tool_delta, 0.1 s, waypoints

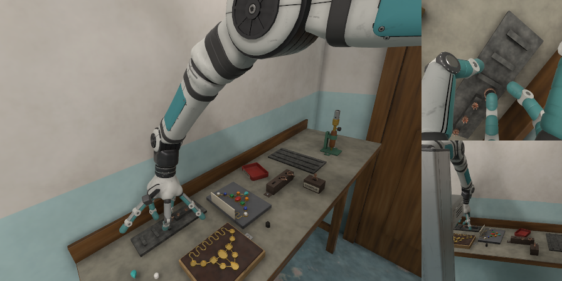R -186 453 469, -17 97 -18, -39 10 92, 45, tips 0 -30 147, 113 -37 129, 18 25 147, -18 25 147, -113 -37 129. Base. Camera 501, -4 40 92, 100 9 0

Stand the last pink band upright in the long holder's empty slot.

R495510491498495495484t500507500i500500500m496494500r505494500l500500500 B500500500
